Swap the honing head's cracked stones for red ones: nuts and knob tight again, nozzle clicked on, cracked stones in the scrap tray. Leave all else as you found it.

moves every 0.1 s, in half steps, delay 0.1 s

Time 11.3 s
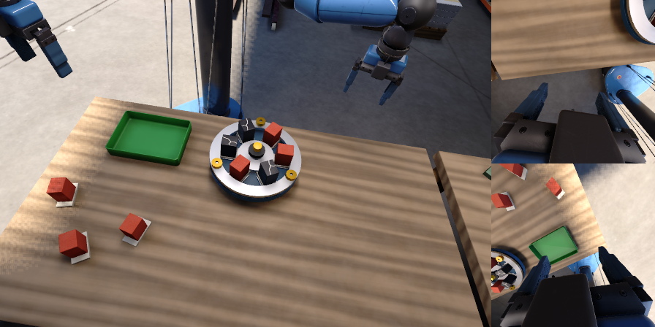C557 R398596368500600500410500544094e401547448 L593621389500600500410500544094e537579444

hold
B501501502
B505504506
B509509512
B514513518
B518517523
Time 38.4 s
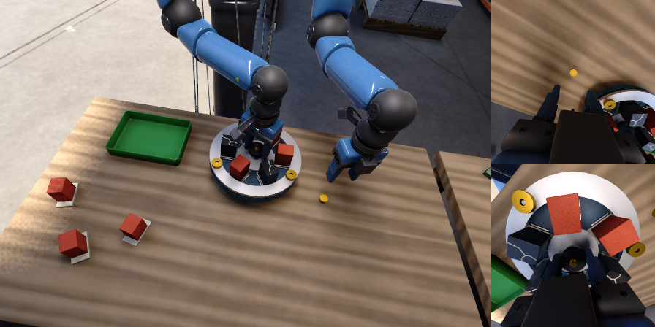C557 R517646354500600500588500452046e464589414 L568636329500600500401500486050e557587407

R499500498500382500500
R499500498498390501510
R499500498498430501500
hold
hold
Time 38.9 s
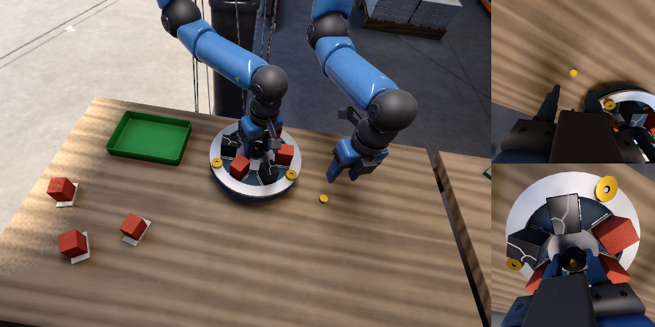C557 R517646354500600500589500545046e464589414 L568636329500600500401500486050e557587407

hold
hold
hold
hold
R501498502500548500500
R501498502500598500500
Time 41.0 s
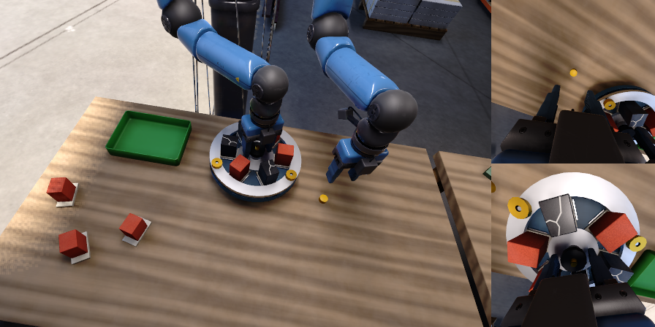C557 R517646354500600500402500478056e464589414 L568636329500600500401500486050e557587407

R500500500500618500500
R498500501500618500500
R498500501500610500478
R500498500500570500500
hold
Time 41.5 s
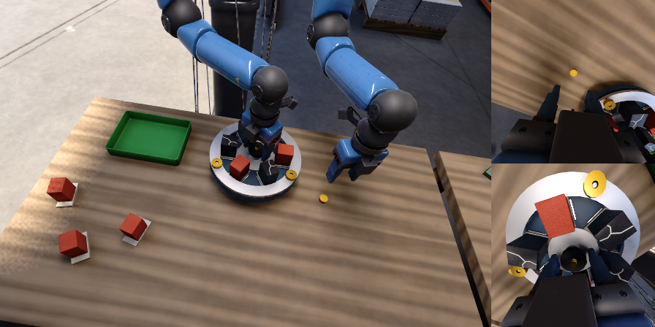C557 R517646354500600500432500573056e464589414 L568636329500600500401500486050e557587407

hold
hold
hold
R500500500499492498500
R500500500499450498500
R500500500499406498500
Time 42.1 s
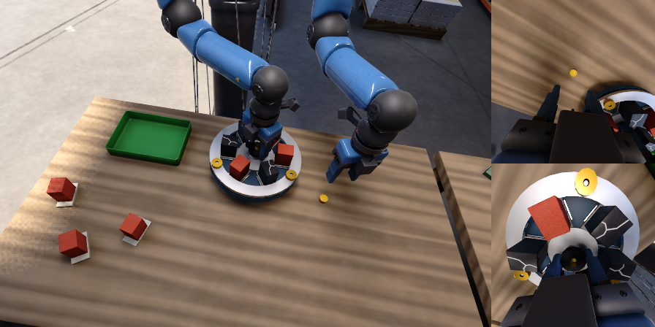C557 R517646354500600500434500575046e464589414 L568636329500600500401500486050e557587407

R500500500497386499500
R500500500499382498500
R500500500499382498500
R500500500499382498500
R500500500500380500500
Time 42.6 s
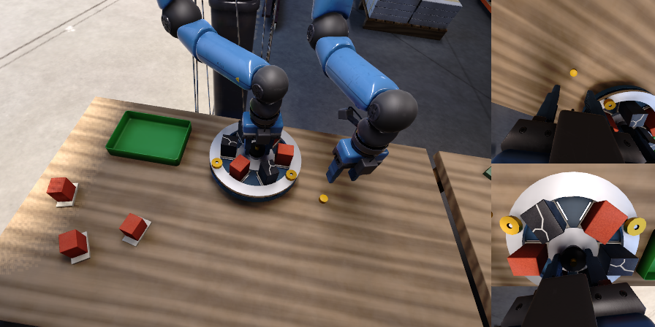C557 R517646354500600500401500484046e464589414 L569636329500600500401500486050e557587407

R500500500500380500500
R500500500500382500500
R500500500500382500500
R500500500502380499500
R500500500500380500500
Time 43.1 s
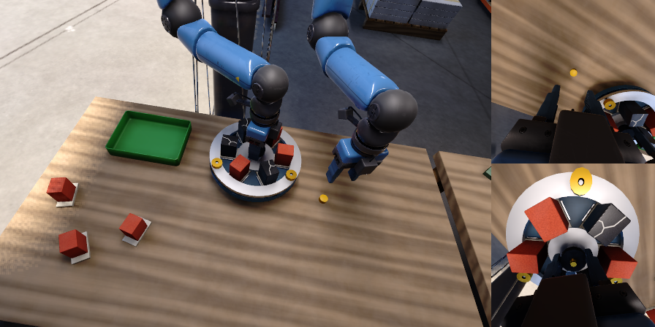C557 R517646354500600500472500404046e464589414 L568636329500600500401500486050e557587407

R500500500500382500500
R500500500500382500500
R500500500500380500500
R500500500501380502500
R499500498501382502500
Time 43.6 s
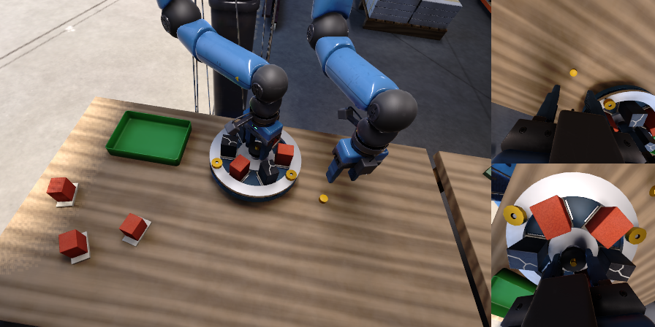C557 R517646354500600500575500434046e464589414 L568636329500600500401500486050e557587407

R499500498501382502500
R499500498501382502500
R499500498501390502500
R500498500500430500500
R500496500
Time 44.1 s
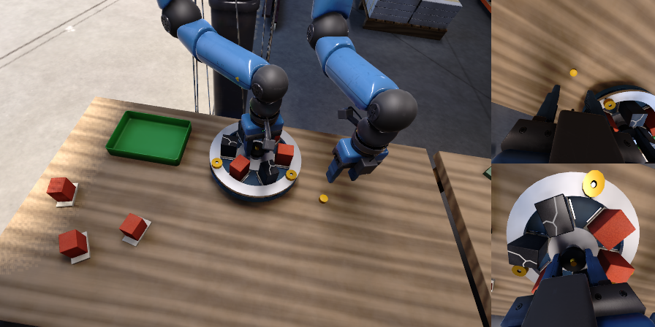C557 R517646354500600500593500536046e464589414 L568636329500600500401500486050e557587407

R500496500500496500500
hold
hold
R500490500
R500478500
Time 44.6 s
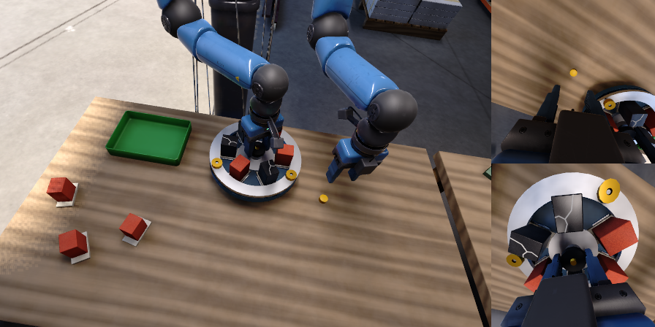C557 R517645354500600500589500546045e464589414 L568636329500600500401500486050e557587407

R500470500
R500468500
R500468500
R500468500500504500500 L498498501
R496474497500522500500 L491496505500506500500
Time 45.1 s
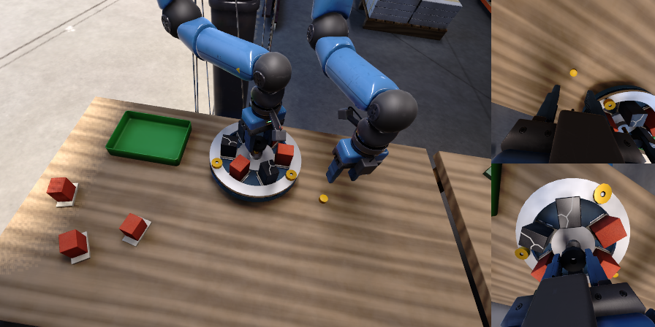C557 R517638354500600500589500546045e465589414 L568636329500600500401500486050e557587407

R489480492500544500500 L481494511500512500500
R478484485500570500500 L462492518500516500500
R468488479500592500500 L442492527500522500500
R457492471500602500500 L421492539500526500500
R447494465500606500500 L405490548500526500500
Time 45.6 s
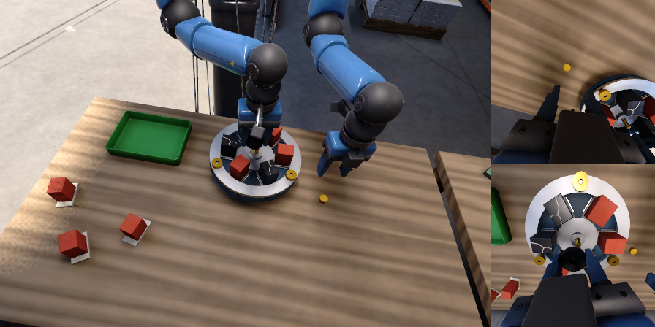C557 R513633351500600500600500497045e464589412 L560635333500600500400500498050e555589411

R445496462501606502500 L398490551500524500500
R445498462501604502500 L397492550501524502500
R444500460498604501500 L399496549501526502500
R444502460498604501500 L403498549501524502500
R445504462500604500500 L416502542501522502500
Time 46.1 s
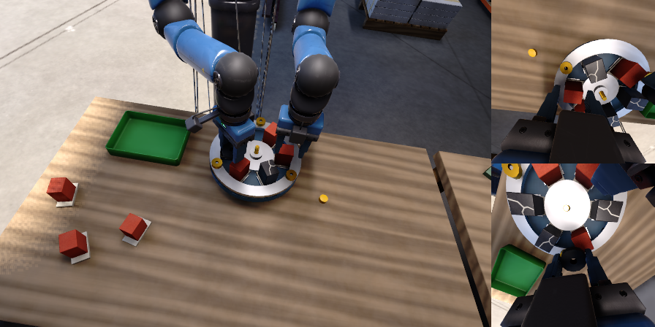C557 R498632341500600500551500414045e460589409 L533632346501600500403501523050e549592422

R445508462500604500500 L433508532500520500500
R445516462501606502500 L454518521500514500500
R445524462499606503500 L473528513501510502500
R447536461498604501500 L488544507
R448546463498602501500 L496558502
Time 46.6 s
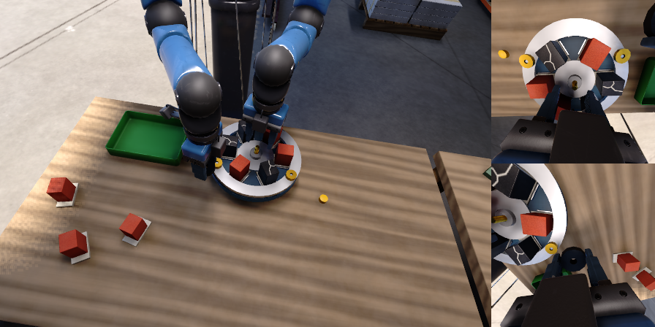C557 R482636330500600501455500411045e456587405 L517636354501600500408501538050e547593426

R456554469500596500500 L500556500
R464560476500586500500 L500546500
R475564484498562501500 L500530500
R485564490497538499500 L500516500
R494562497497518499500 L500506500
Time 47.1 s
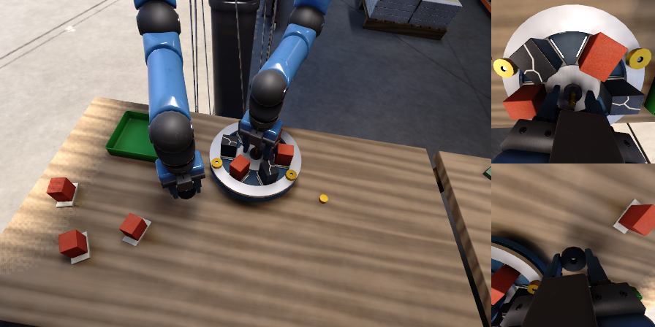C557 R471652322500600501404500472045e453586400 L517649354500600500408500539050e548593428

R499558498 L501502502
R500552500500500500500
R501544502
R501530502
R500516500500500500511 L500498500500500500472
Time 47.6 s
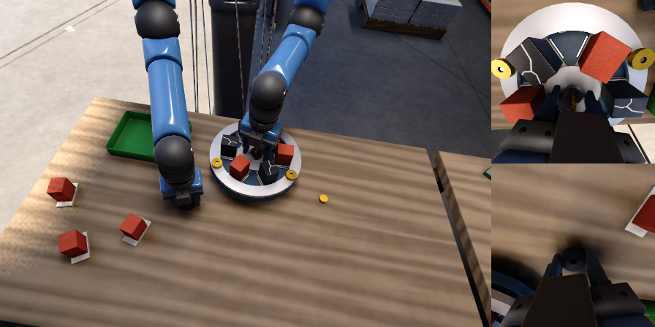C557 R470667322500600500402500480045e454584396 L517650354500600500408500539050e548593428

R500506500
R500502500
L500500500
hold
hold
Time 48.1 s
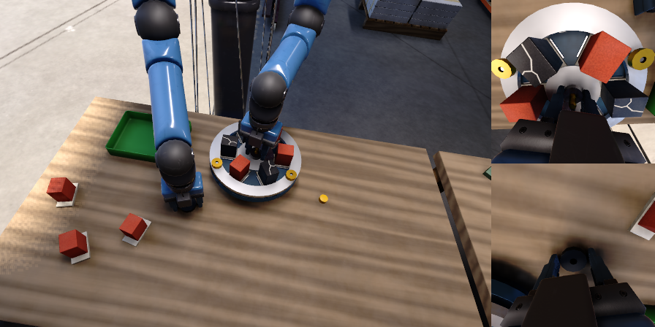C557 R470670322500600500402500480056e454584395 L517650354500600500408500539034e548593428

hold
hold
R500488500 L500490500
R500476500 L500476500
R500460500 L500458500500500500490
R500446500 L500444500500500500490
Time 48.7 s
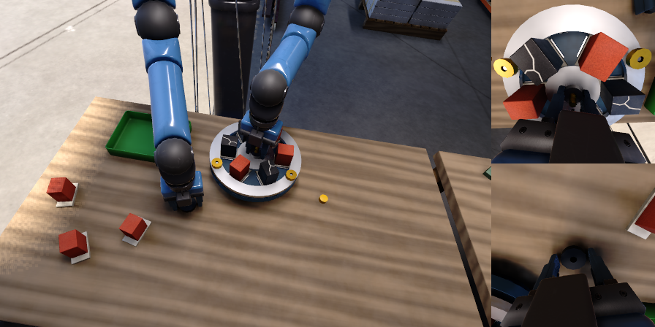C557 R470667321500600500402500480056e454584396 L517648354500600500408500539033e548593428

R500432500 L498434501500500500490
R502426504500504500483 L500432500
R508422510500518500500 L510448501500506500500
R515424519500536500500 L526466502500516500500
R530428538500558500500 L548480504500526500500
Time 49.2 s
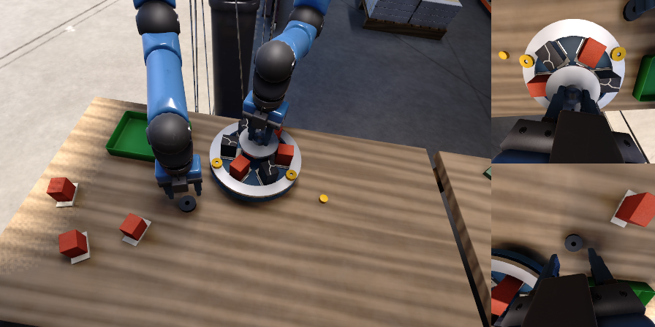C557 R471649322500600500401500486056e453586400 L518632354500600500408500540033e547593426

R547436556500578500500 L568488504500532500500
R566452578500586500500 L594494505499534498500
R579468594502588499500 L616498507499534498500
R584482602502588499500 L625502507500536500500
R584490602502588499500 L625506507499536498500
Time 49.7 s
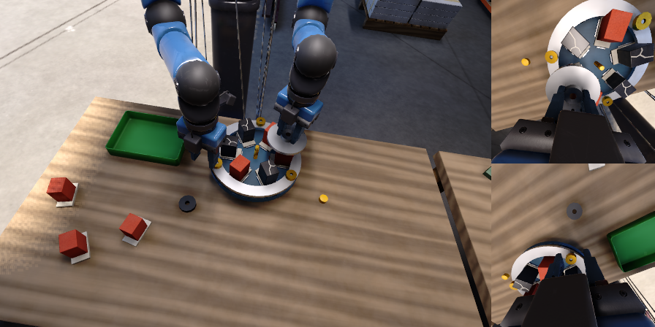C557 R485634339500600499415500552039e455590412 L539629355500600500424500565033e551593431

R582496599502586499500 L621514504501534497500
R579500598502584499500 L617524504501534497500
R579502598502584499500 L598544503499532498500
R578504596502584499500 L580564504499528498500
R570504585500580500500 L557580503499522498500
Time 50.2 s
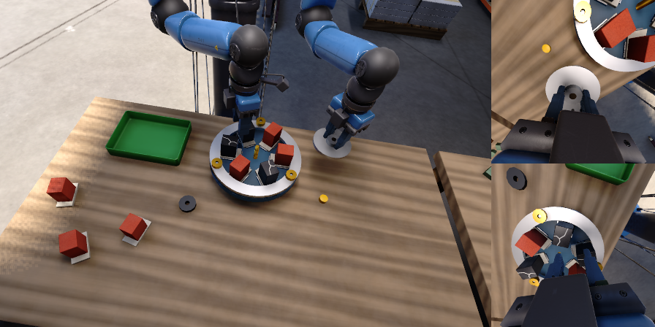C557 R507632366499600500478500598039e455592424 L570636356499600500449500586033e554593433

R557508571500574500500 L537588500499514498500
R541516550502556499500 L519586501499508498500
R526524531501536497500 L504580500
R513536516501518497500 L497566499
R503550505 L497550499
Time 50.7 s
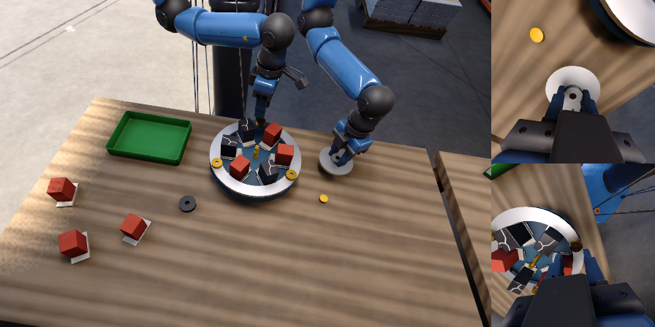C557 R521635383499600500536500593039e457593428 L580659357500600500460500592033e555593433

R500554500500502500500 L499534498
R500548500 L500518500
R501534502 L500506500
R501520502500498500478 L500502500500500500517
R500508500
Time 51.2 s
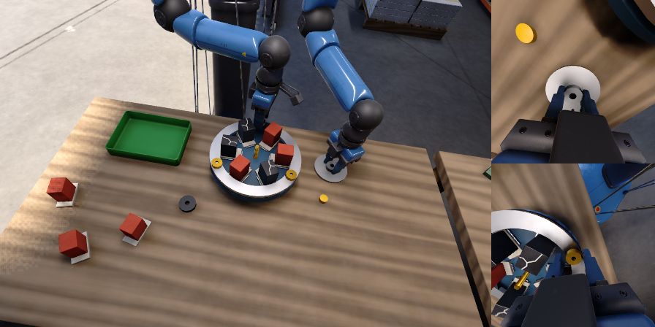C557 R521648383499600500539500592039e456593429 L580667357500600500460500592033e556593432

hold
hold
hold
L499500503
hold
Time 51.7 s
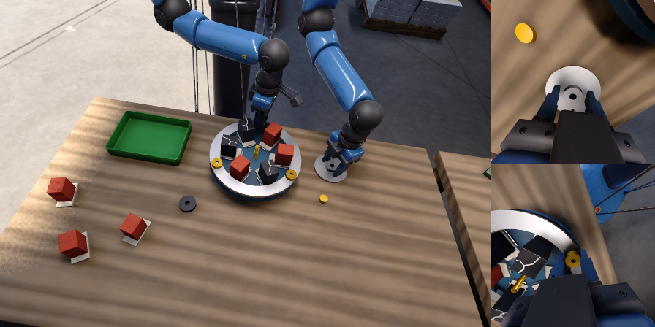C557 R521649383499600500538500592028e456593429 L580667357500600500460500592050e556593432

L500500500
hold
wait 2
R500500500500452500500 L500488500
R500500500500402500500 L500476500
R500500500500382500500 L500468500
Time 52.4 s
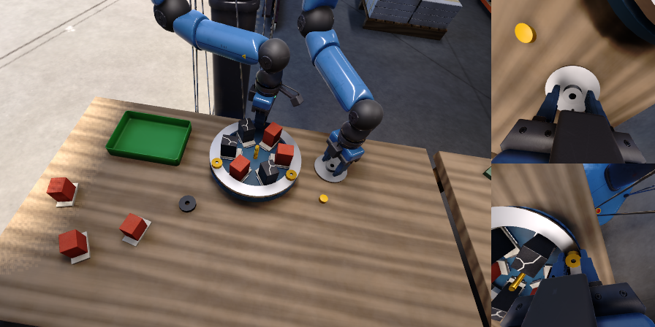C557 R521649383499600500525500597028e456593429 L580666357500600500460500592050e555593432

R500498500500380500500 L500462500500502500490
R500498500500382500500 L500456500500520500500
R500498500502382499500 L500452500502546499500
R500498500500382500500 L500450500502574499500
R500498500500382500500 L500450500501596502500
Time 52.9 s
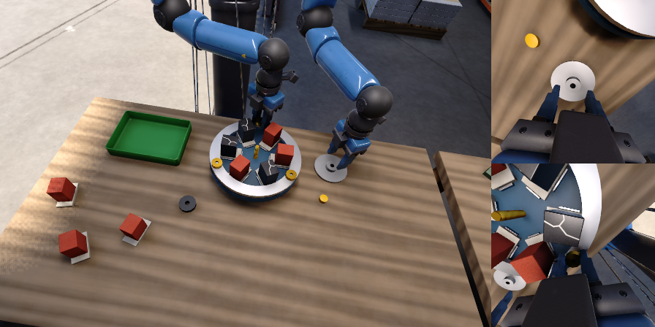C557 R521649383500600500424500565028e455593429 L580656357500600500476500597050e555593433

R500498500500380500500 L500452500501606502500
R500498500500382500500 L502452499500606500500
R500498500500382500500 L500454500500600500500
R500498500500380500500 L500458500500588500500
R500498500500382500500 L500464500500564500500
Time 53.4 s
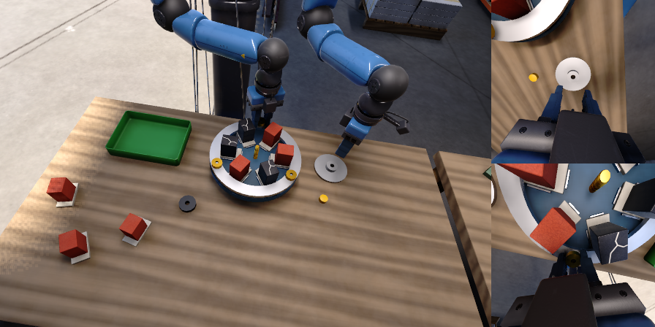C557 R521649383500600500409500459028e455593429 L580642357500600500565500576040e555593432

R500498500500382500500 L500472500500540500500
R500498500500382500500 L500484500500518500500
R500498500500382500500
R500498500500382500500 L500500500500500500500
R500498500500382500500
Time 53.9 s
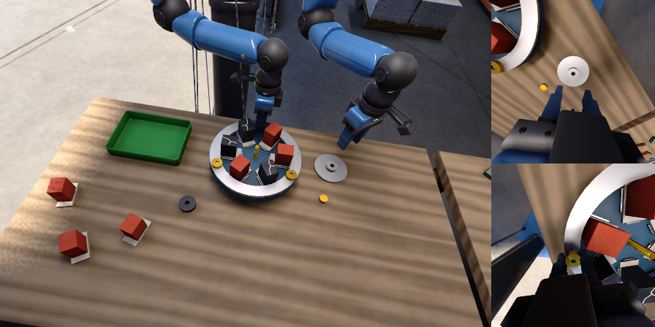C557 R521649383501600500497500400028e455593429 L580636357500600500587500550040e556593431

R500498500500380500500
R500498500500380500500
R500498500500382500500
R500498500500382500500
R500498500500382500500
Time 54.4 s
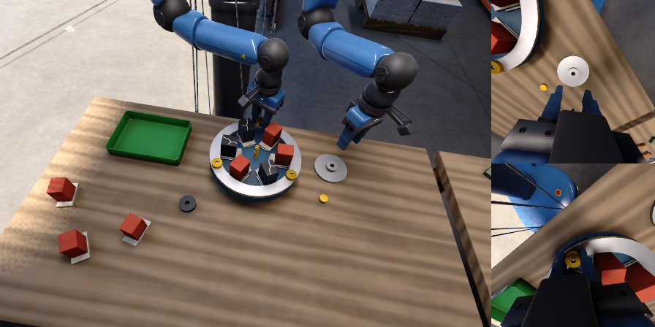C557 R521649383500600501589500453028e455593429 L580636357500600500587500550040e556593431

R500498500500382500500
R500498500500380500500
R500498500500390500512
R500498500500432500500
R500498500500476500500
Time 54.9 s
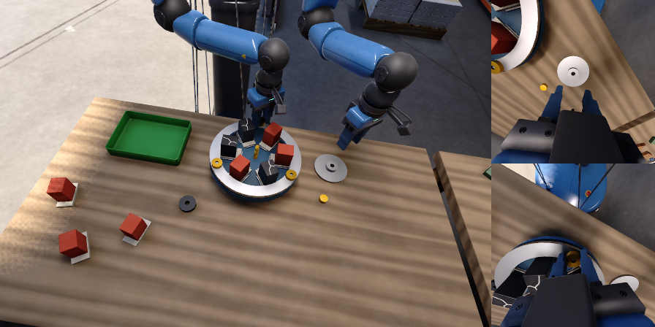C557 R521649383500600500582500557028e456593429 L580636357500600500587500550040e556593431

hold
hold
R500500500500500500500
hold
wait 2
R500500500500550500500
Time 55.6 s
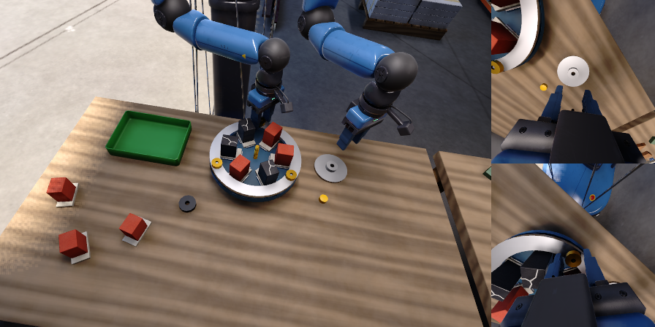C557 R521649383500600500575500566040e456593429 L580636357500600500587500550040e556593431

R500500500499600498500
R500500500499616498500
R498500501500618500500
R498500501501618502500
R500500500501618502500
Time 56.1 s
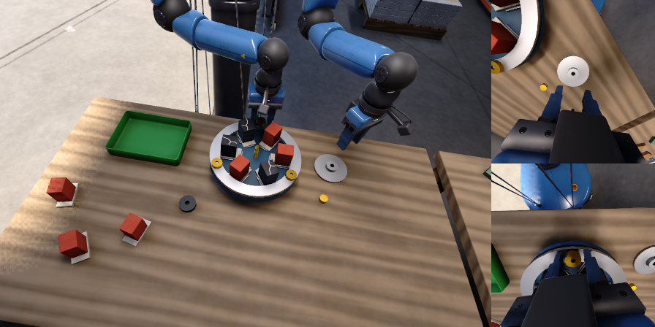C557 R521649383500600500600500491040e455593429 L580636357500600500587500550040e556593431

R500500500500618500500
R500500500500620500500
R500500500500620500500
R500498500500618500500
R498498501500618500500
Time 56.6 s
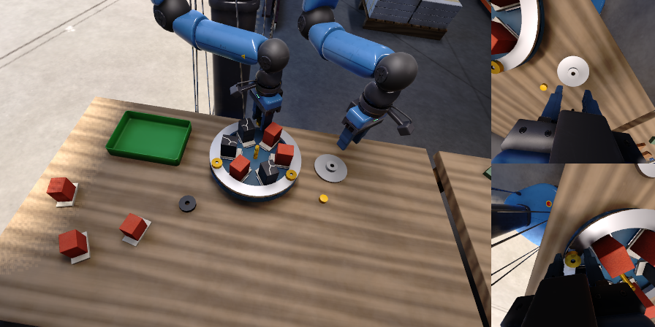C557 R521649383500600500534500406040e456593429 L580636357500600500587500550040e556593431

R498500501500618500500
R500500500500618500500
R500500500500618500500
R500500500500620500500
R500500500500618500500
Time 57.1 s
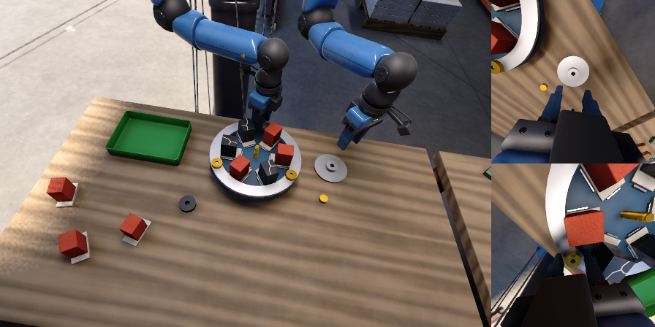C557 R521649383500600500431500428040e455593429 L580636357500600500587500550040e556593431

R500500500500618500500
R500498500500618500500
R500498500500620500500
R500500500500610500477
R500500500500568500500
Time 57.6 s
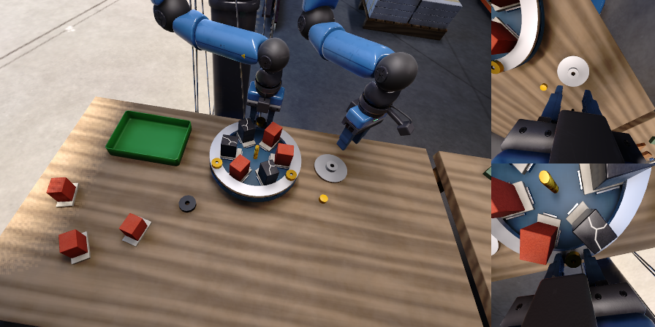C557 R521649383500600500405500531040e456593429 L580636357500600500587500550040e556593431

R500500500500524500500
hold
hold
hold
R500498500499492498500
